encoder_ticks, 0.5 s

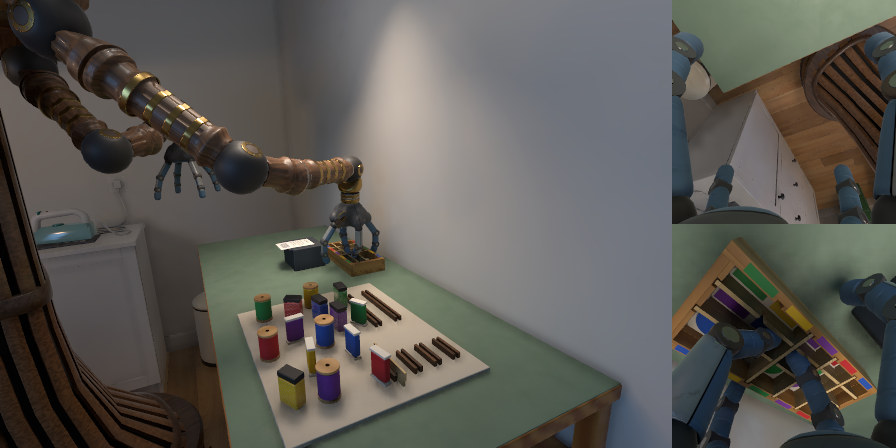R joints 55 48 -78 74 51 -83 -55, 736 -395 40, 6 10 -99, 35 93 11, 15, tips 0 -17 179, 84 0 179, 0 17 179, -84 0 179. L joints -85 57 95 137 -63 -110 41, 447 139 252, 0 0 -100, 0 -100 0, 195, tips 0 110 179, 110 0 179, 0 -110 179, -110 0 179. Torso joints 457. Base. Camera -55 -1157 409, 67 70 -24, 71 -70 -5
2671,2600,1166,2888,2633,1098,1424,15,0,-17,179,84,0,179,0,17,179,-84,0,179,1082,2702,3126,3605,1326,795,2520,195,0,110,179,110,0,179,0,-110,179,-110,0,179,457,0,0,2048

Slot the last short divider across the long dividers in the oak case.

2682,2621,1168,2930,2650,1063,1446,15,0,-18,179,84,0,179,-1,17,179,-84,0,179,1083,2702,3125,3606,1325,795,2519,195,0,110,179,110,0,179,0,-110,179,-110,0,179,456,0,0,2048
